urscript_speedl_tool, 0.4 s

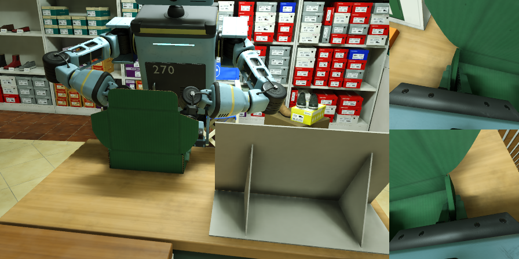R -253 466 923, -8 76 -64, -99 0 12, 9. L -28 456 895, -8 74 -67, -99 -1 12, 14. Base. Camera 494, 1 37 93, 100 -2 0

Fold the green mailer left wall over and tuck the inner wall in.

speedl(in_tool([0.000, 0.000, 0.000, 0.00, 0.00, 0.00]), a=5) # right
rq_move(237) # right
speedl(in_tool([-0.025, -0.001, 0.025, 0.00, -0.01, 0.01]), a=5) # left
rq_move(241) # left
set_base([0.000, 0.000, 0.000])
